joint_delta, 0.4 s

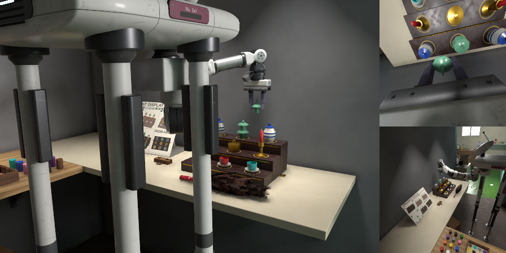R joints -43 107 81 83 74 100 135, 795 -9 287, 1 0 -100, -3 100 0, 41. Torso joints 643. Base. Camera -541 -583 485, 80 57 -20, 58 -82 -2

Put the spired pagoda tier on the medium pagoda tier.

R431480501517517499570490 B500500500
